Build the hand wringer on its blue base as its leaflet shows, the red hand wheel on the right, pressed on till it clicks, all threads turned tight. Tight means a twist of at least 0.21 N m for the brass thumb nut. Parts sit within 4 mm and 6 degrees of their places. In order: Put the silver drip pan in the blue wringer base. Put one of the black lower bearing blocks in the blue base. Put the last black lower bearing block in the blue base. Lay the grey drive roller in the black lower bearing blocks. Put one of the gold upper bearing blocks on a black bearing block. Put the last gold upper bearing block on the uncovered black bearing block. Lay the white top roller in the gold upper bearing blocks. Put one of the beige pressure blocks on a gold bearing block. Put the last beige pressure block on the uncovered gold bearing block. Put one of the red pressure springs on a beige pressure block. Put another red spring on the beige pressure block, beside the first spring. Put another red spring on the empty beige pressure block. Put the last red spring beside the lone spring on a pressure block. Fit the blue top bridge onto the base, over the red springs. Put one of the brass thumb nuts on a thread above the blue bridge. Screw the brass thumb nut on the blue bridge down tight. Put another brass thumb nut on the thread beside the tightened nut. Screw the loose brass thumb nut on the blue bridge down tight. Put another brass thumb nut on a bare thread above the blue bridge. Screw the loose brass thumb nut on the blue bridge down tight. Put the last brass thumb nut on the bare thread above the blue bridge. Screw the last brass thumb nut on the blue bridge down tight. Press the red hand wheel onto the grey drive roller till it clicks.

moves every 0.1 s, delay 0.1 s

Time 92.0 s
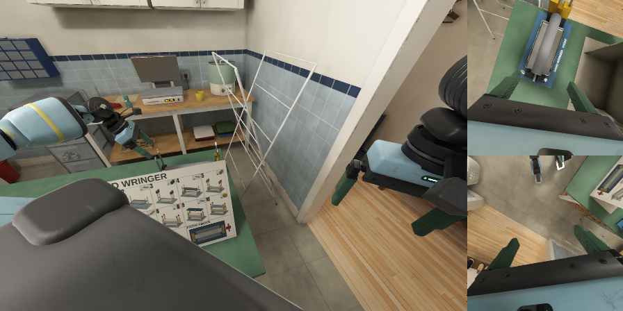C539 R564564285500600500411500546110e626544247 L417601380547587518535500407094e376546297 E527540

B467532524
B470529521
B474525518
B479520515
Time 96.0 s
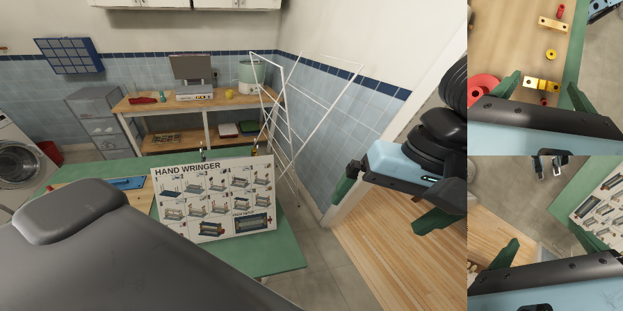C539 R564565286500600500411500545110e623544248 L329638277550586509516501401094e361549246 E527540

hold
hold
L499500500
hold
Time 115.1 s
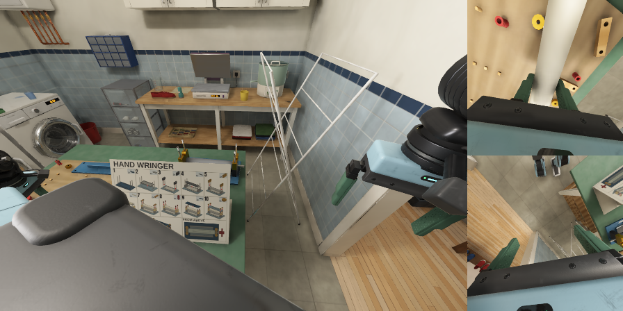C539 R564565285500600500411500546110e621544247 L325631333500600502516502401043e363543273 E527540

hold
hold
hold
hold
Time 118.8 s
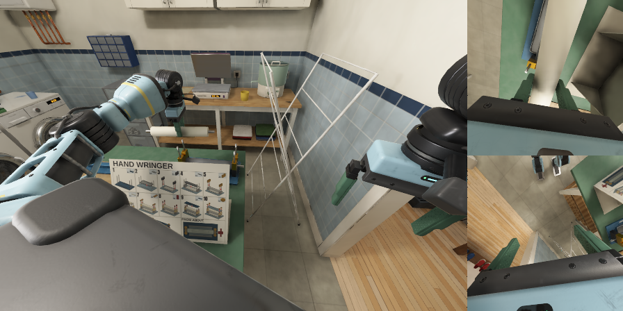C539 R564565286500600500411500546110e623544248 L448592400500600501501501400043e415552331 E527540

L548515501500505500500
L537530501500505500500
L525541500500505500500
L513546500500505500500
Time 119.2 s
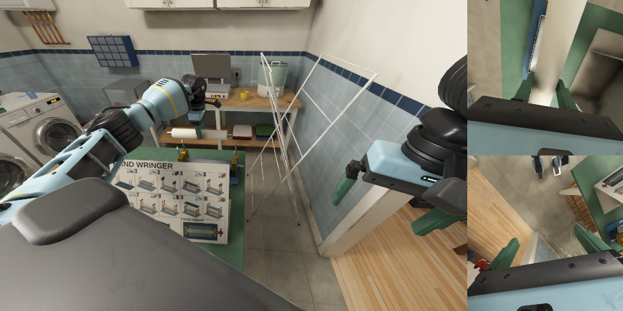C539 R564565286500600500411500546110e622544248 L468599401500600501493501400043e428554334 E527540

L505543500500504500500
L501532499
L500520499500501500500
L499508500
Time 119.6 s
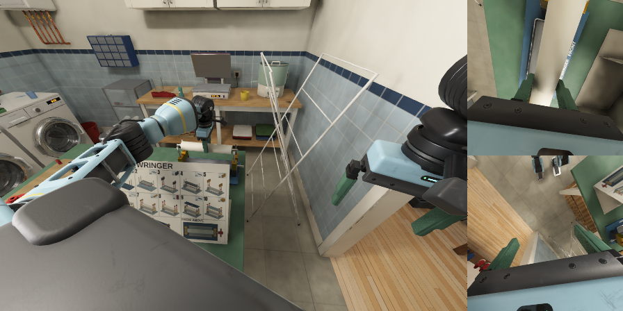C539 R564565285500600500411500546110e622544247 L472618400500600500488500401043e431562334 E527540

hold
hold
hold
L500498499
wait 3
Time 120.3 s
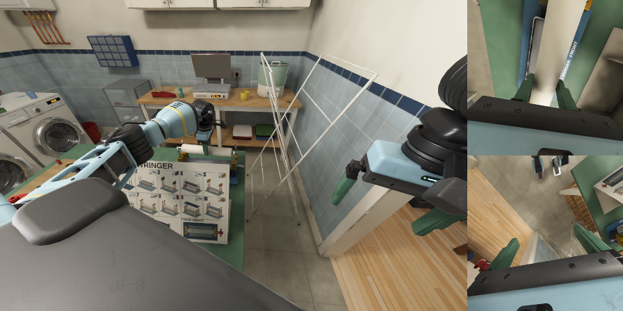C539 R564565286500600500411500546110e622544248 L472621401501600500488500401043e431563334 E527540

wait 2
Le500493501
Le499488502
Le499487502
Le500488502
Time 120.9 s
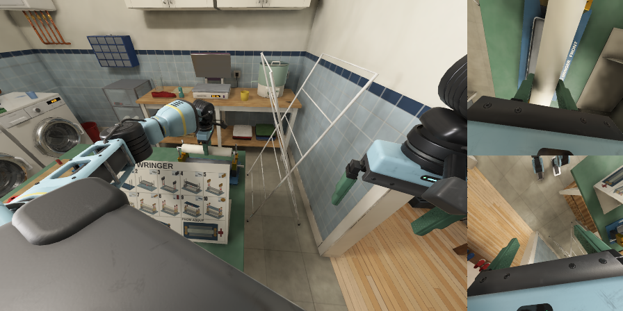C539 R564565286500600500411500546110e623544248 L472621401500600500488500401043e431561334 E527540

Le500487502
Le500487502
Le501488502
L499497500e501488502
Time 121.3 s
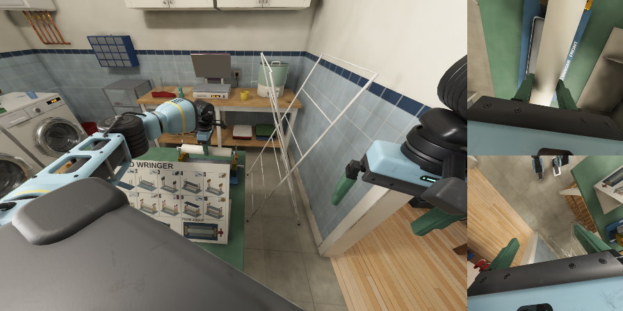C539 R564565286500600500411500546110e623544248 L472621401500600500488500401043e431556335 E527540

Le501491501
hold
hold
hold
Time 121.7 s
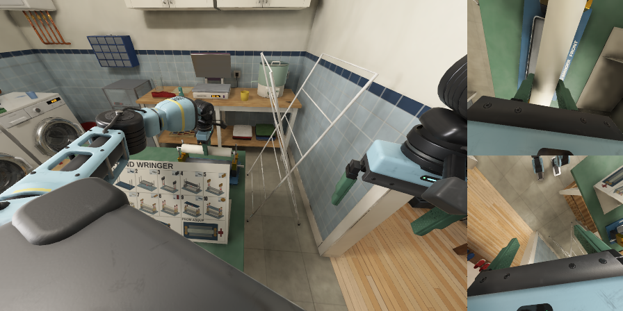C539 R564565286500600500411500546110e623544248 L472621401500600500488500401043e432553335 E527540

L503504499
L505510498500500499500
L503513498
L501511500
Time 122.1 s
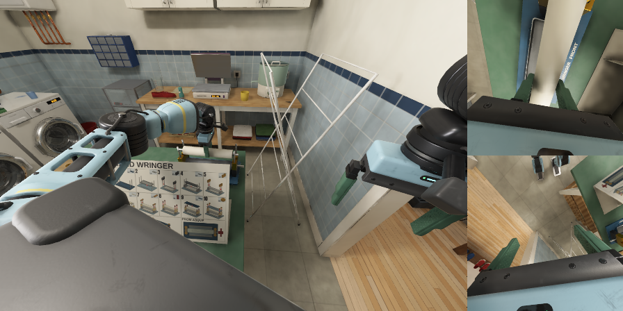C539 R564565286500600500411500546110e622544248 L473624400501600500488500401043e432555335 E527540

L500511500
L500510499
L500508499
L500506500
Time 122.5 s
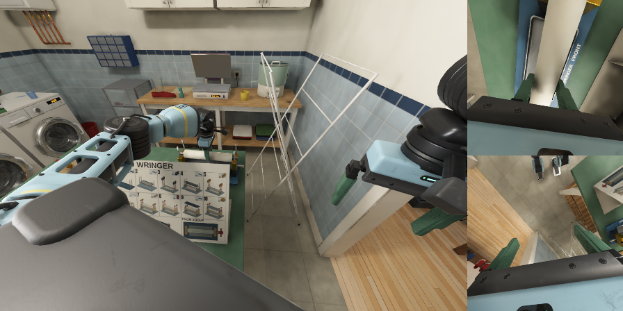C539 R564565286500600500411500546110e623544248 L473630400501600500488500401043e433557335 E527540

L500502500
hold
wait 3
L499498500
hold
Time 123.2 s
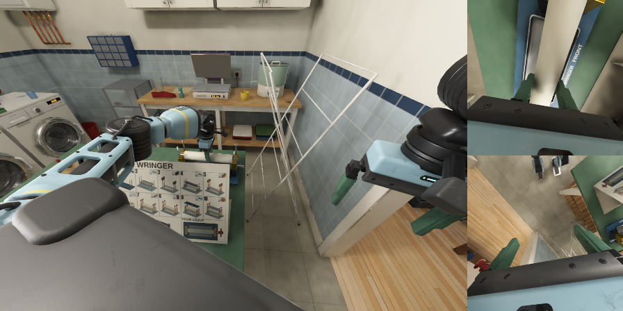C539 R564565286500600500411500546110e623544248 L473631400501600500488500401043e434559335 E527540

hold
hold
L500500499500500500513
hold
hold
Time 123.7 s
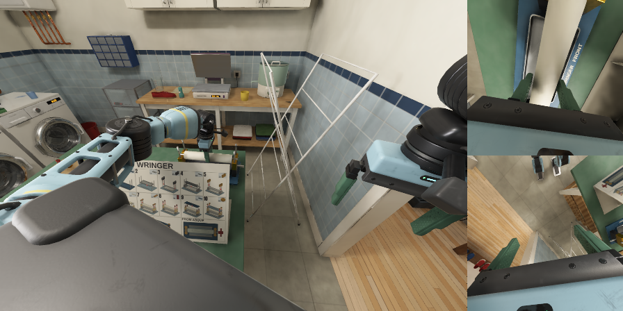C539 R564565286500600500411500546110e623544248 L473631400502600500488500401056e434559335 E527540

L499501500
hold
hold
hold
L499488499
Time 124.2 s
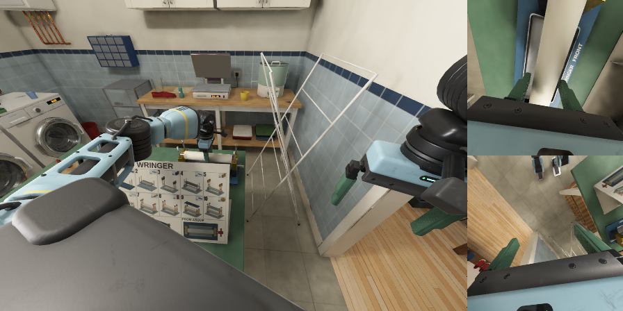C539 R564565286500600500411500546110e623544248 L473631400501600500488500401056e434559335 E527540

L495476499500501500538
L487463498
L478459494
L467461492
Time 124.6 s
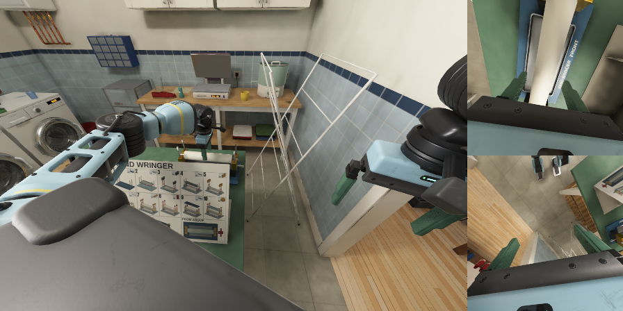C539 R564565286500600500411500546110e622544248 L470622400501600500487500401077e429554335 E527540

L457469490
L451478488499499500500
L448485487
L446489487
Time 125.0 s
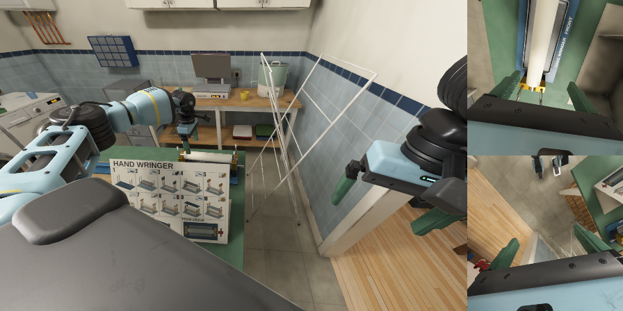C539 R564565286500600500411500546110e623544248 L453608396501600501487501401094e411548330 E527540

L446490487
L447491487499499500500
L446491486
L446492484
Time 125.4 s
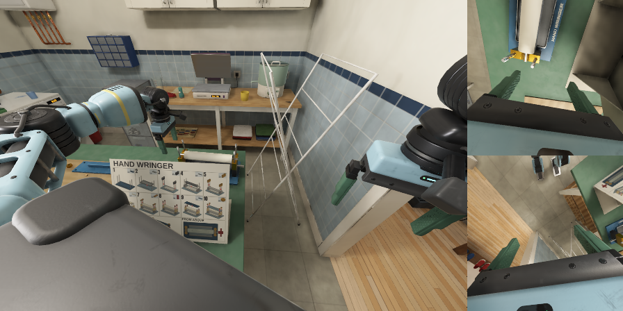C539 R564565286500600500411500546110e623544248 L430604390501600500488500401094e395547320 E527540

L447494482
L448497480500499500500
L449499478
L449501476
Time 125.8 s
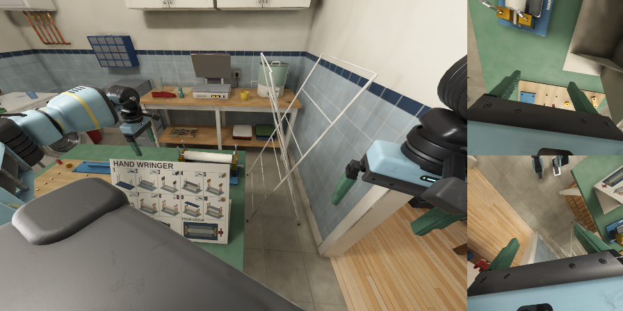C539 R564565286500600500411500546110e623544248 L404601382501600501489501401094e380548306 E527540

L450502474
L452504473499499500500
L453506471
L454509469e482507467
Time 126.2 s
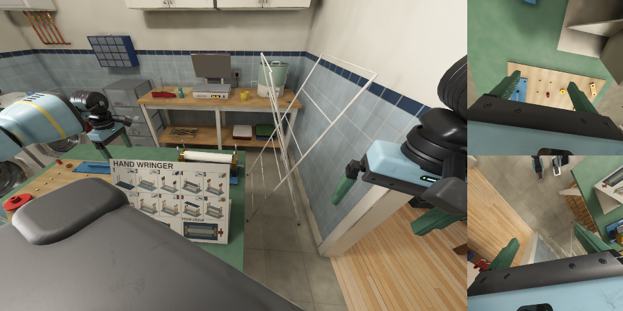C539 R564565286500600500411500546110e623544248 L385602372501600500490500401094e373548296 E527540

L455510467e484510466
L457511466
L459511466
L459516463
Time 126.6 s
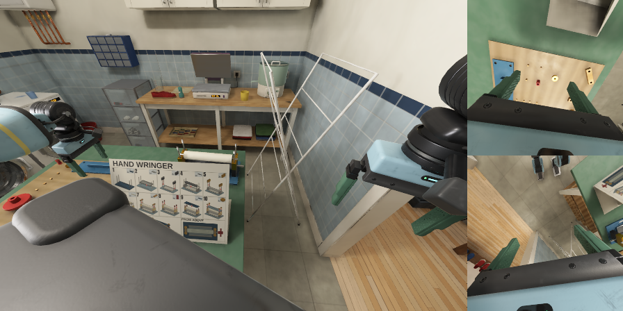C539 R564564286500600500411500545110e623544248 L363607357501600501490501401094e365552277 E527540

L460515463500499500500
L461516463e494506469
L462517462e495507472
L463517462e497506473
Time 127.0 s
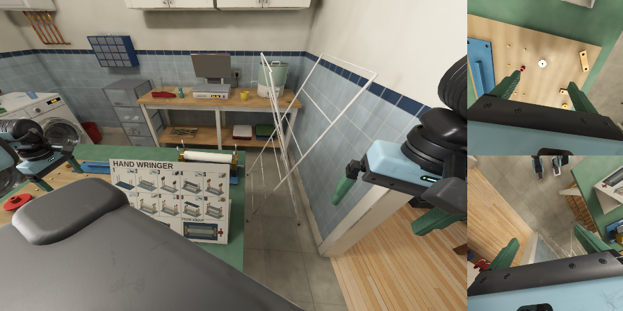C539 R564565286500600500411500546110e622544248 L347613343501600500491500400094e362553267 E527540

L462518462e498505476
L463522463e499506480
L465525466500499500500e500507484
L468531468e501510489
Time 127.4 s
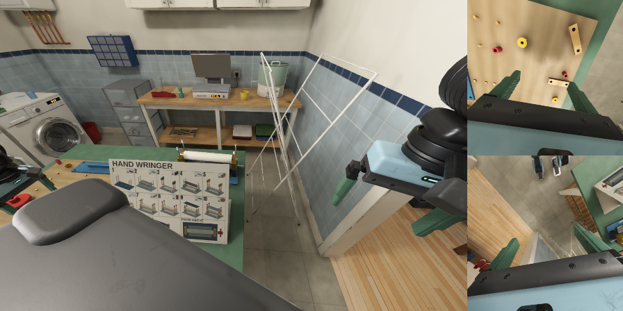C539 R564564285500600500411500546110e622544248 L331621327500600501491501400094e361555256 E527540

L472537471e502513494
L478541478e502515501
L485542485e503517506
L492533492e503515506
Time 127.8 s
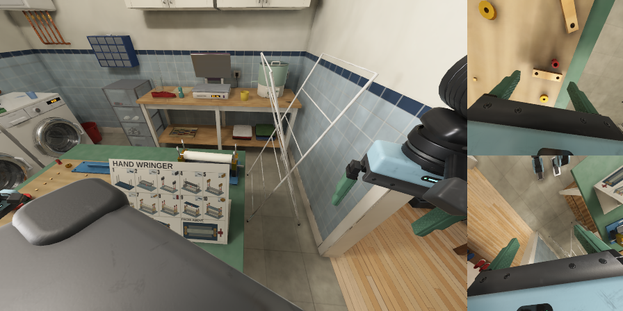C539 R564565285500600500411500546110e622544248 L319636314501600500492500400094e362561254 E527540

L497523497
L499511500
L500503500
hold
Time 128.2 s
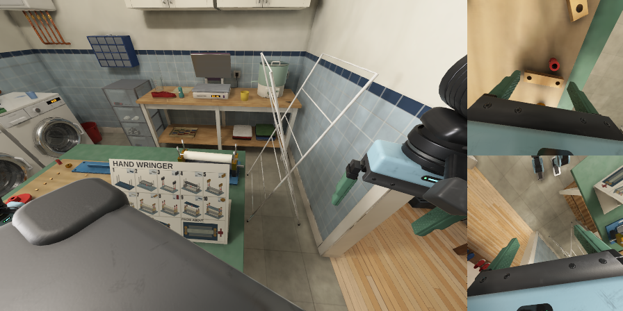C539 R564565285500600500411500546110e622544248 L316647313500600500492500400094e363566256 E527540

hold
hold
L498505501
L496509501501499499500
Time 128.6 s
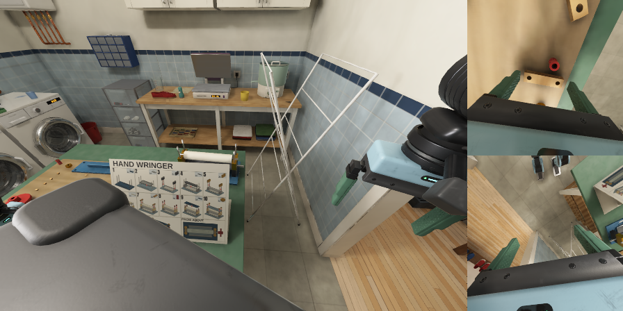C539 R564565285500600500411500546110e622544248 L317647313500600500492500400094e363566256 E527540

L497510502
L498509501
hold
hold
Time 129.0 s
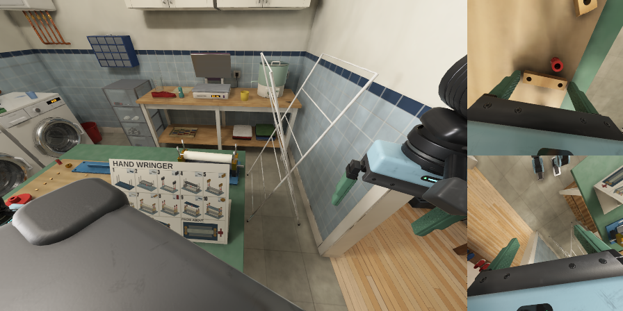C539 R564565285500600500411500546110e622544248 L315651313501600501493501400094e364568259 E527540

hold
L500500499500500500475
hold
hold
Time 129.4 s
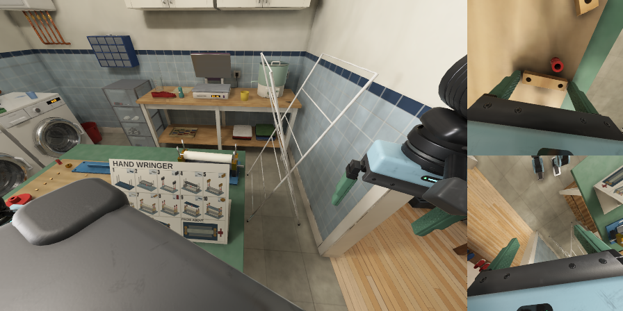C539 R564565285500600500411500546110e622544248 L315651313501600501493501400087e364568259 E527540

hold
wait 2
L500497500
L500490500
L500483500
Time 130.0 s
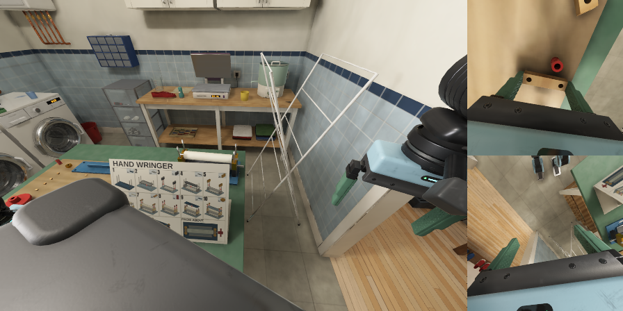C539 R564565285500600500411500546110e622544248 L315651313501600501493501400081e364568259 E527540

L500478500
L500479500
L500484500
L500491501
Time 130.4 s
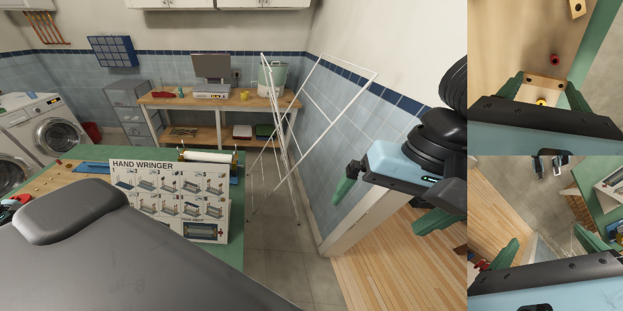C539 R564565285500600500411500546110e622544248 L315643313501600501492501400081e362563256 E527540

L500496500
hold
L500500500
hold
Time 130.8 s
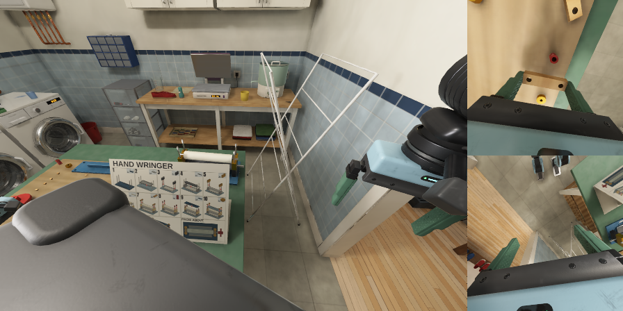C539 R564565285500600500411500546110e622544248 L315640313501600501493501400081e362562255 E527540

L503496503
L508488508500499499500e500498498
L516481515e500495497
L526478524501500500500e498491500
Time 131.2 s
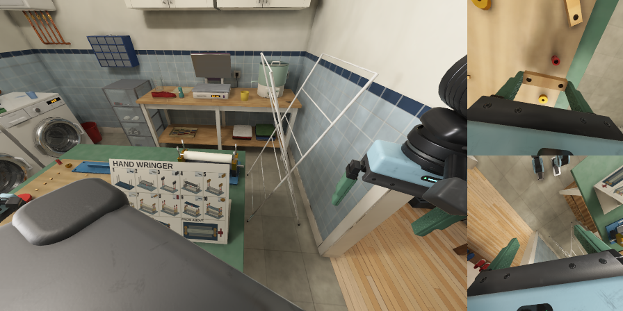C539 R564565285500600500411500546110e622544248 L318637315502600501493502400081e362561255 E527540

L532476531e498490505
L535476534500501500500e499491510
L536477535e500492515
L536479535500501500500e501493517
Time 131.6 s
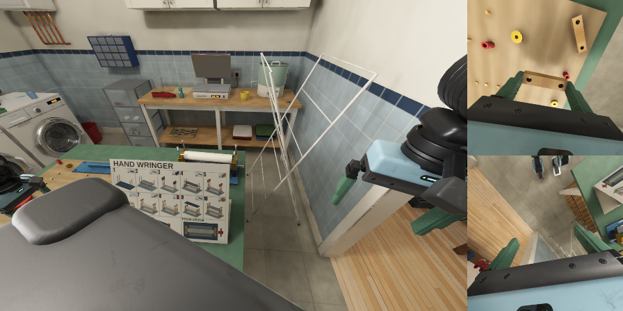C539 R564565286500600500411500545110e622544248 L332627329501600502492502400081e362558257 E527540

L537479536500502500500e502496520
L537479536
L537479536500502500500
L537480535
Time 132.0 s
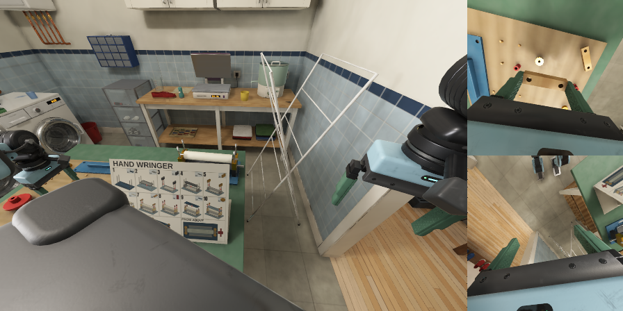C539 R564565286500600500411500546110e622544248 L348617343501600502490502401081e362555265 E527540

L537481535500502500500
L539481534
L540482533500501500500
L541484532500501500500
